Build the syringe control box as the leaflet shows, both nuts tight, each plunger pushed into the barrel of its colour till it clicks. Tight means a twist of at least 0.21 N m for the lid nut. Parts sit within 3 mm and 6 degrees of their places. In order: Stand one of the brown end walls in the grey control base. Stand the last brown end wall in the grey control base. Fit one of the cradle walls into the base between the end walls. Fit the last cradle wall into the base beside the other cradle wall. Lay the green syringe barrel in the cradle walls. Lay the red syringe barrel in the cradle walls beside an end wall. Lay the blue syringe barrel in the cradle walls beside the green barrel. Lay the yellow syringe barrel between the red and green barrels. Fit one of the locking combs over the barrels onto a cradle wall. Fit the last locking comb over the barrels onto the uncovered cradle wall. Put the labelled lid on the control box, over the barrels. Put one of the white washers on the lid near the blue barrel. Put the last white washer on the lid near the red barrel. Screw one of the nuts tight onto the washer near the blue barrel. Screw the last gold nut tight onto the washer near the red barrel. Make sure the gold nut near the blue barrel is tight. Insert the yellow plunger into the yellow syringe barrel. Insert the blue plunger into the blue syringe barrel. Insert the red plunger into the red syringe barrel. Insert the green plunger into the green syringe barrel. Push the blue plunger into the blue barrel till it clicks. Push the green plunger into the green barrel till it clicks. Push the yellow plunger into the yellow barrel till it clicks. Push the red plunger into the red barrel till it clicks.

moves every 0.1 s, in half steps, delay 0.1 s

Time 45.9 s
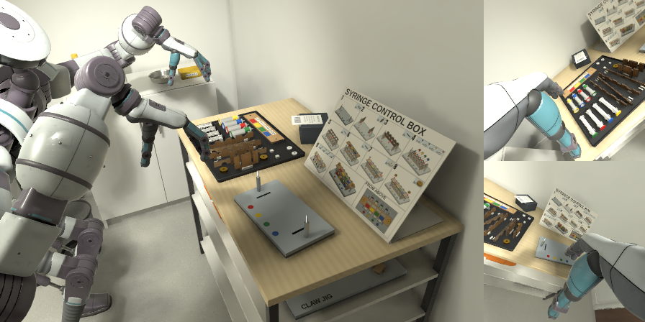C533 R449618442500600500598500519119t521486652i530630654m506630655e380628352 L439624593500600500402500481119t522514652i530370654m506370654e349618670

hold
R500496500 L500498500
R500490500e497488499 L500490500e505502496
R498480501e495476497 L500480500e508502493
R497470499e492466496 L497470499e508494491
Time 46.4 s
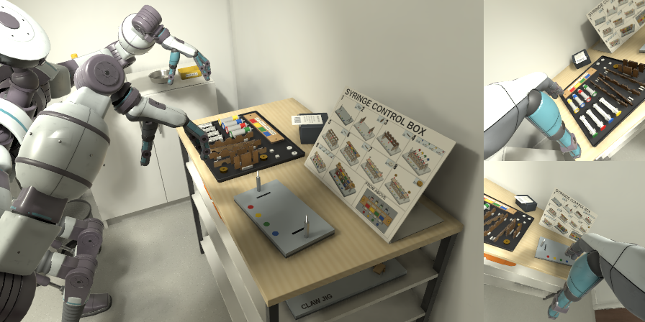C533 R449616442500600500598500519119t521486652i530630654m506630655e380628352 L439622593500600500402500481119t522514652i530370654m506370654e349618670

R497464499e493462498 L497464499e506484492
R500456500e494454500 L500456500e506474492
R500450500e498452501 L500448500e508470491
R500442500e504454505 L500442500e511468490
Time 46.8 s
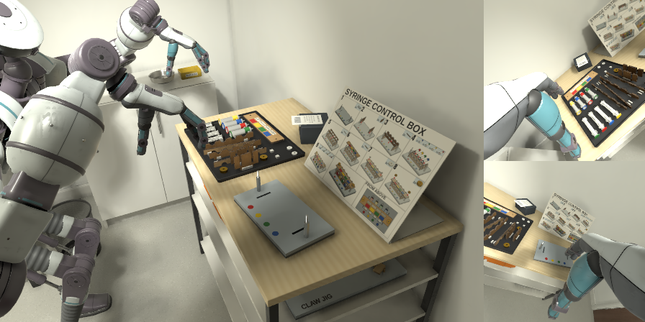C533 R449607441500600500598500519119t521486652i530630654m506630655e379619352 L439614593500600500402500481119t522514652i530370654m506370654e351615668

R500446500e503456503 L500446500e508468491
R500450500499500498500e499454503 L502450499501500497500e504464492
R500454500e496454499 L500454500e500464494
R500450500e498452501 L498450501e502462493
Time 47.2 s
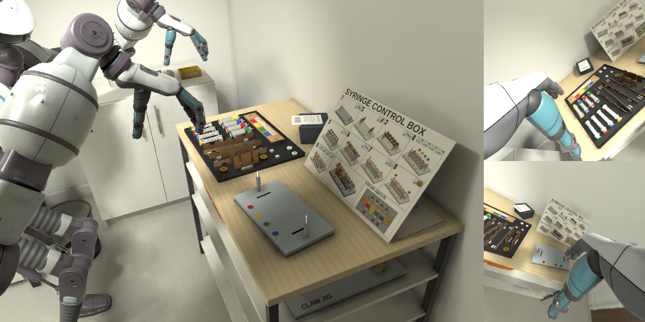C533 R449596441500600500598500519119t521486652i530630654m506630655e379609353 L439602593501600500402501481119t522514652i530370654m506370654e352608666

R501452502e498454501 L500450500e504462492
R501452502e498454501 L500452500e502460493
R500452500e496452499 L500454500e500458494
R499450498e494452500 L500450500e500458494
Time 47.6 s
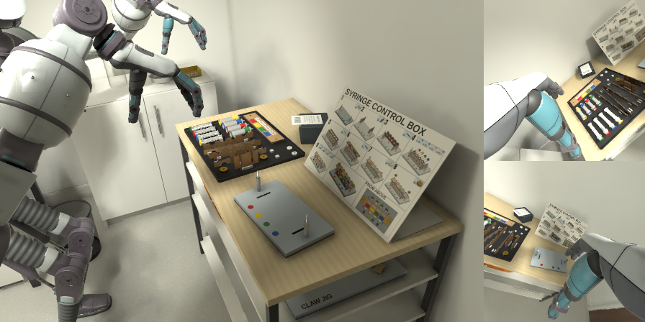C533 R449586442501600500598500519119t521486652i530630654m506630655e379599353 L439592593501600500402501481119t522514652i530370654m506370654e353600665

R500450500502500499500e494452500 L500450500e500458494
R500452500e494450500 L500450500e498456494
R500456500e491450499 L500456500e496458495
R498454501499500498500e491450499 L500454500e496458495
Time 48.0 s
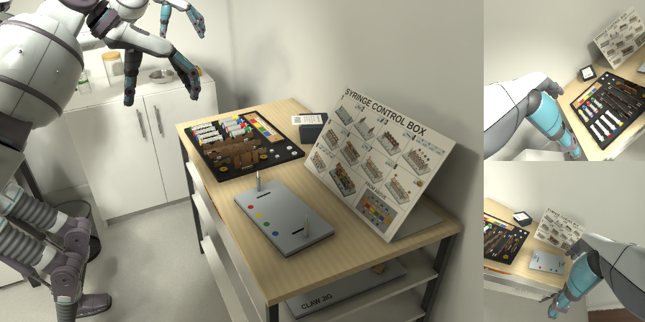C533 R449576441501600501598499519119t521486652i530630654m506630655e378589354 L439581593501600500402501481119t522514652i530370654m506370654e352591663

R498452501e494450500 L500452500e494456496
R499456498e491452499 L498454501e492456494
R499454498e489450499 L498454501e492458494
R499454498e489448499 L499454498499500498500e489456493
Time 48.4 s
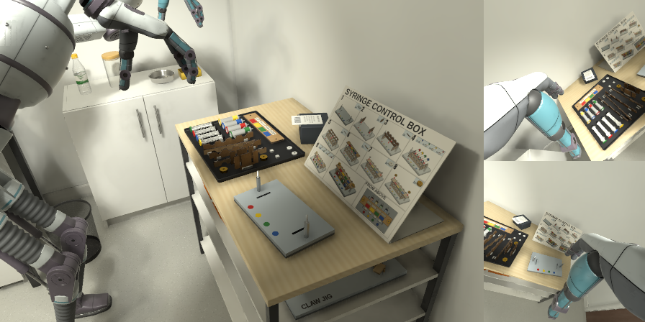C533 R448566441501600500598499519119t521486652i530630654m506630655e377579353 L439572593501600500402501481119t522514652i530370654m506370654e351582662

R498454501e487448500 L499454498e489454493
R498456501e487450500 L499456498e489456491
R500456500e485448501 L500456500e488456489
R500458500e483448499 L500458500e486456490
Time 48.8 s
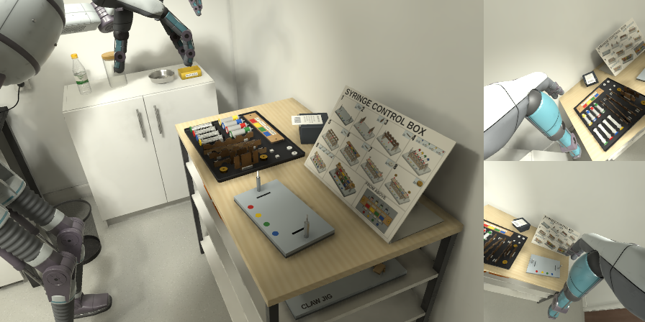C533 R448556441501600500598499519119t521486652i530630654m506630655e374568354 L439562592501600500402501481119t522514652i530370654m506370654e349572661

R500462500e484450501 L500460500e486458488
R500466500e482454502 L500468500e483462487
R503476501500500500500e479458501 L501478502501500502500e479466486
R503488501501500502500e484468501 L503490501e483480487
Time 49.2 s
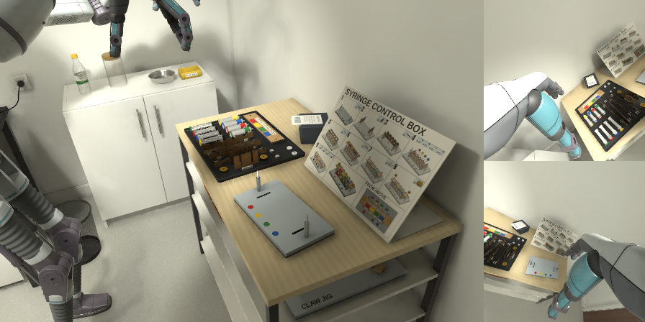C533 R448548441501600500598499519119t521486652i530630654m506630655e371558354 L439554592501600500402501481119t522514652i530370654m506370654e346563658

R504502501e492486501 L504502501e494498489
R504508501 L504512499501500502500e502512493
R504502499500500500500
hold
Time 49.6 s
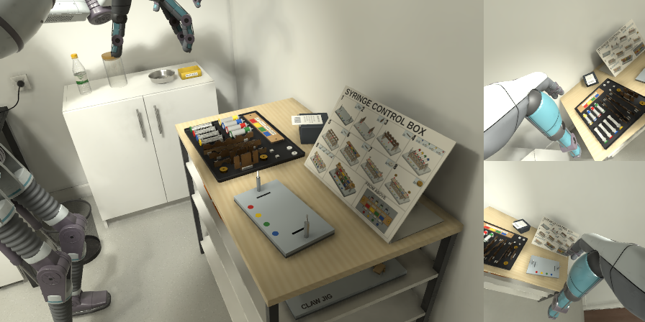C533 R449549442499600500598500519119t521486652i530630654m506630655e369554354 L439556592499600500402499481119t522514652i530370654m506370654e344562656

hold
hold
L498494501
B501497498
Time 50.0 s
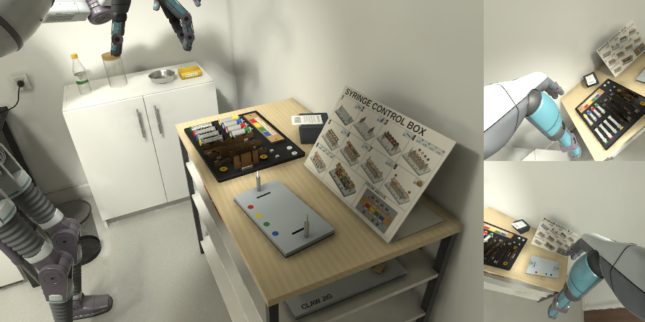C533 R449549441500600500598500519119t521486652i530630654m506630655e369554354 L439555593499600500402500481119t522514652i530370654m506370654e344562656

B504493496
B506489494
L504498494500500500500 B507485492
B509481490
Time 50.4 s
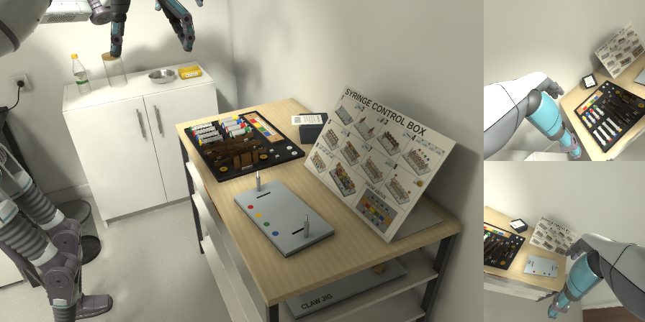C533 R450548437500600500598500518119t521486652i530630654m506630655e369553351 L442555588500600500402500482119t522514652i530370654m506370654e348562653

B511477488
B512474486
B513472484
B515469482
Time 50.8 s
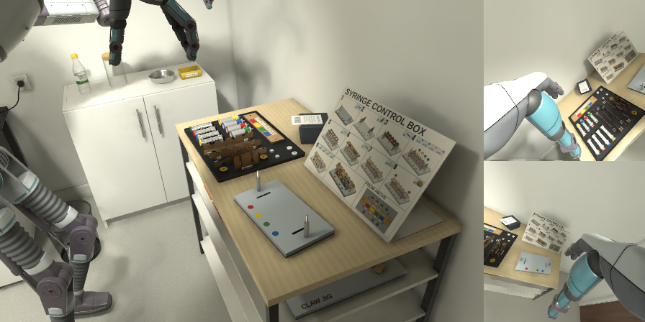C533 R454548422500600500599500514119t521486652i530630654m506630655e369553340 L452555573500600500401500486119t522514652i530370654m506370654e358562643

B516467481
B517464481
B517463480
B518461479
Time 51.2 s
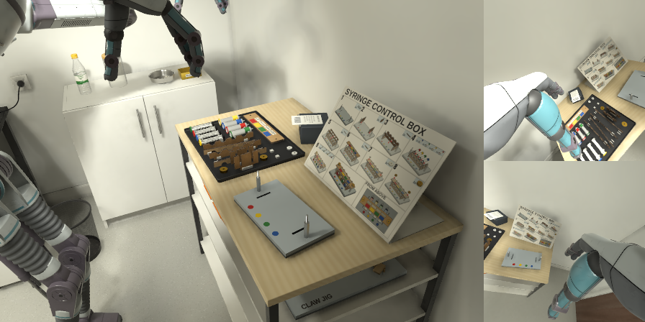C533 R459549400500600500600500509119t521486652i530630654m506630655e369553323 L465555551500600500400500492119t522514652i530370654m506370654e375562626

B519460478
B519460478
B519460477
B519460478
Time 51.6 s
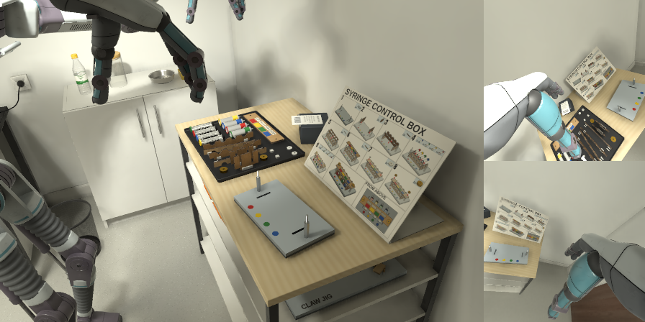C533 R462549374500600501600500502119t521486652i530630654m506630655e368553304 L478555524500600500400500498119t522514652i530370654m506370654e393562605

L498498501 B518460478
B518461479
R498498501 B517463479
B517465481
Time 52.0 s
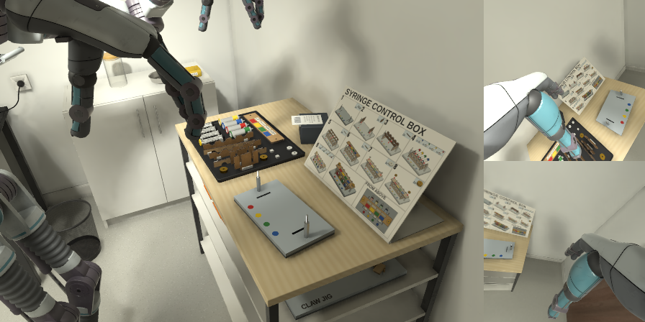C533 R464549348500600501600500496119t521486652i530630654m506630655e366553284 L489555497500600500400500504119t522514652i530370654m506370654e410562583

B515468482
B514470483
B513473485
B512476487
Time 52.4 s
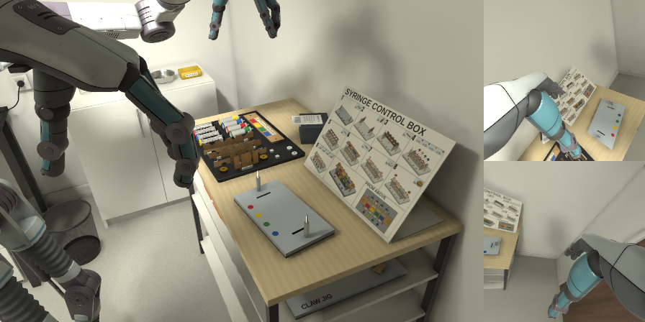C533 R464549326500600501600500490119t521486652i530630654m506630655e363553267 L498555474499600500400499510119t522514652i530370654m506370654e423562564

B510479489
B508482490
B507486492
B505490494
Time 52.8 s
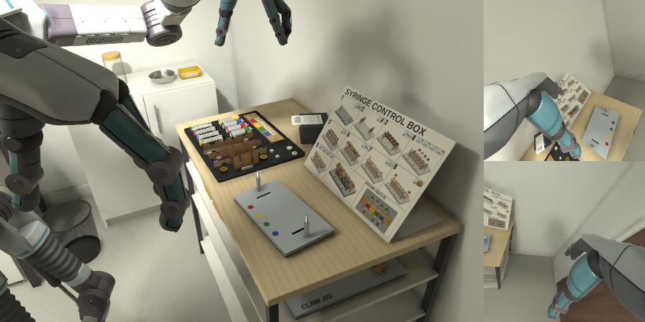C533 R464549313500600501599500487119t521486652i530630654m506630655e360553256 L502555460500600500401499513119t522514652i530370654m506370654e431562551

B503494497
hold
hold
hold
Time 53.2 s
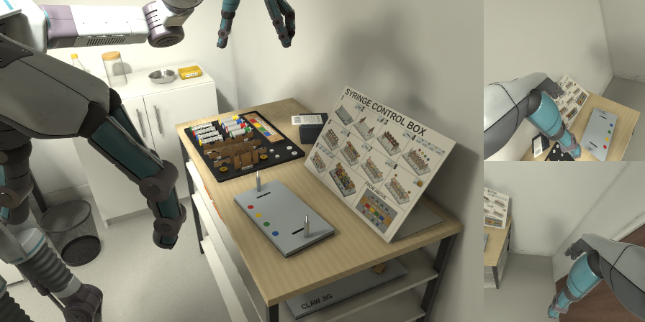C533 R464549310500600501599500487119t521486652i530630654m506630655e360553253 L503555456500600500401500514119t522514652i530370654m506370654e433562546

Li499500500m500503500
Li497500500m500524497
Li494500500m501558479
Li493500499m502568450
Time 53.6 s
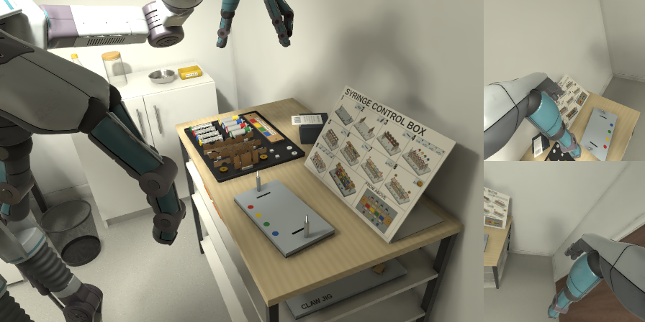C533 R464548310500600500599500487119t521486652i530630654m506630655e360553253 L503555457500600500401500514115t522514652i528371653m506386653e433562547

Lm502547445
Lm502518462
hold
Lm500501495
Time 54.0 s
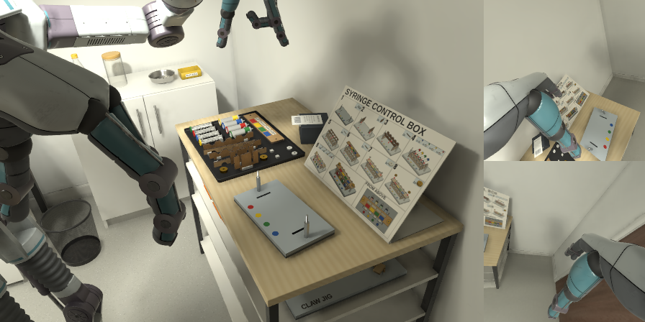C533 R464548310500600501599500487119t521486652i530630654m506630655e360553253 L503555457500600500401500514084t522514652i522374654m508445596e433562547

Lt500499500i500501500m500500498
L499510504500498500500t500496501i500504500
L496522514500496500500t500495501i500504500
L495542529500494500500t500493501i499500499
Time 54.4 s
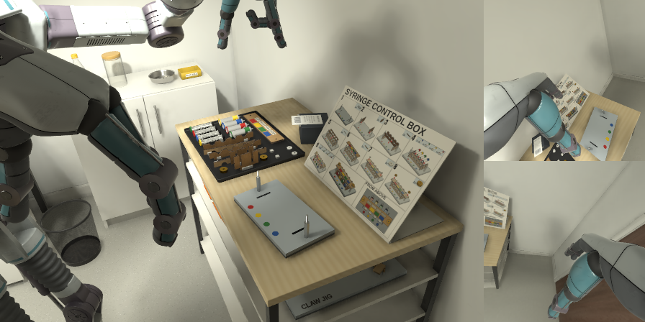C533 R464548310500600501599500487119t521486652i530630654m506630655e360553253 L503556457500600500401500513078t522511652i522381656m508446593e433562547

L491558543500490500500t500493502i500499500m500500499
L488578554500486500500t499499500i499492498m500500499
L487588563500484500500t500499500i500495498m500500501
L488594565500484500500t500493501i500503501m500500499
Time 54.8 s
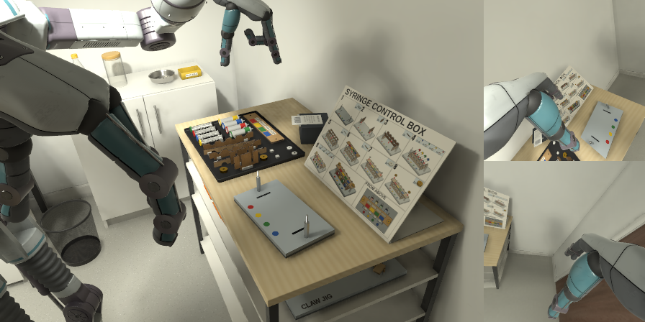C533 R464548310500600501599500487119t521486652i530630654m506630655e360553253 L501570467500600500400500505073t521506654i522380656m508446592e425567555

L488596565500484500500t500481502i500517503m500500496
L488596565500484500500t500500499i500499499m500500501e425506554
L486596566500484500500t500499500i500501500m500500501
L486594566500482500500t500511498i500487497
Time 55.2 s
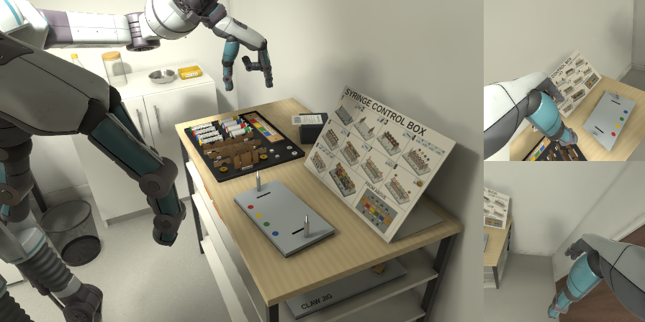C533 R464548310500600501599500487119t521486652i530630654m506630655e359553253 L498590480500600500400500493060t522497654i522387657m508446592e409571566

R500502500 L486598566498482501500i500495498m500500501
L488596565499484498500
L488596565500484500500
L487596563500484500500
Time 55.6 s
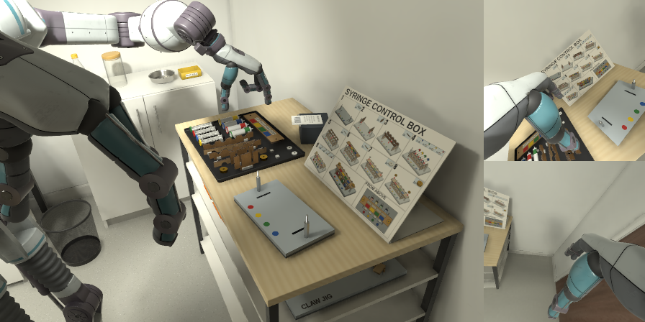C533 R464548310500600501599500487119t521486652i530630654m506630655e359553253 L495610495500600500402500481071t521504653i522380654m508446593e395571575

L488596565500484500500
L488596565500482500500e461484521
L488596565499482498500
L487594563499484498500
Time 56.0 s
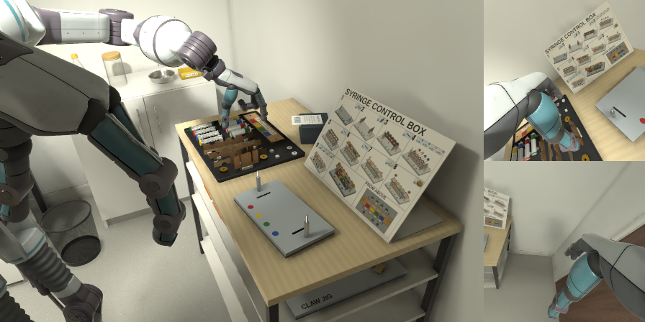C533 R464548310500600501599500487119t521486652i530630654m506630655e359553253 L493630508499600500405499469071t522505653i522380654m508446593e385569580

L486594561500486500500
L492584547500488500500
L495574529502492499500
L497554511
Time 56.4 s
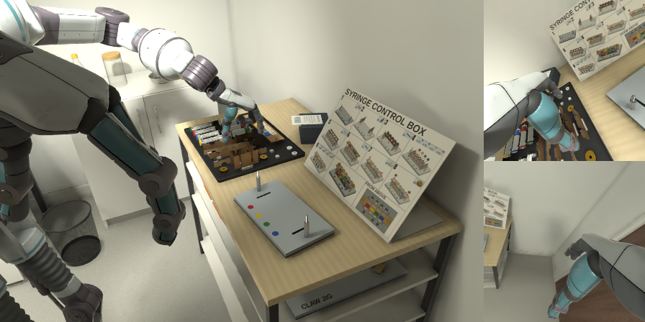C533 R464548310500600501599500487119t521486652i530630654m506630655e360553253 L490649520500600499408499460071t522505653i522380654m508446593e380568582

L499534503
L500518500499500498500
L500510500
L500504500
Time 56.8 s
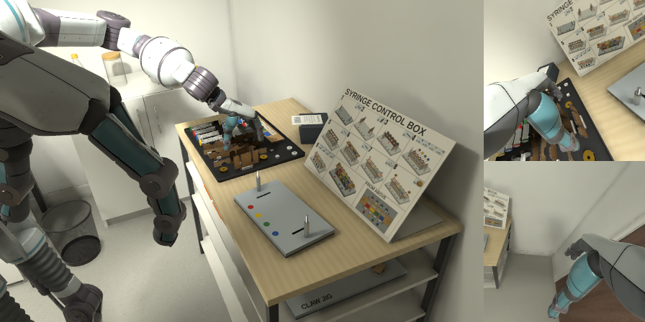C533 R464548310500600501599500487119t521486652i530630654m506630655e360553253 L490656520500600500409500459071t522505653i522380654m508446593e379572582

hold
hold
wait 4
L502512493
L504524488503500501500
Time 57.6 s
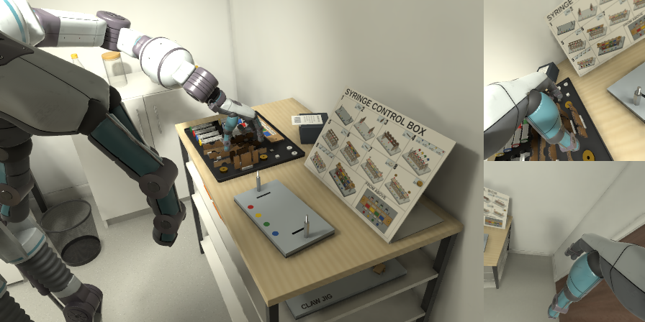C533 R464548310500600501599500487119t521486652i530630654m506630655e360553253 L490656520500600500409500459071t522505653i522380654m508446593e379572582

L504540486
L505546490
L503548495502500499500
L501540497
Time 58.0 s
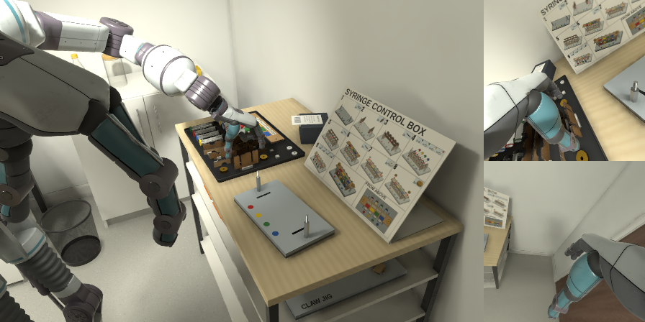C533 R464549310500600501599500487119t521486652i530630654m506630655e360553253 L491664518499600501409500459071t522505653i522380654m508446593e381578579

L500530500
L498520501
L500510500
L500504500
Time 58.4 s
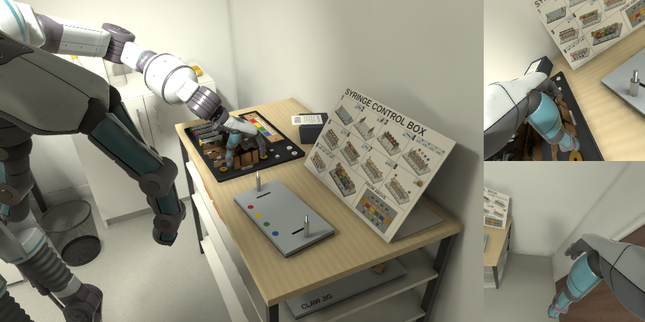C533 R464548310500600500599500487119t521486652i530630654m506630655e360553253 L491670518500600501409500459071t522505653i522380654m508446593e381582577

hold
hold
Lt500498500i500504500
Lt500494500i500507500
Li500507500
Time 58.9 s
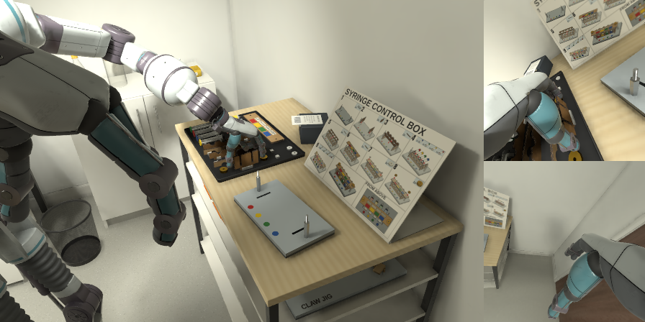C533 R464548310500600501599500487119t521486652i530630654m506630655e360553253 L491671518500600502409501459070t522504653i522381654m508446593e381582577

Lt500495500i500507500
Lt500495500i500507500
Lt500495500i500507500
Lt500494501i500507501m500500499
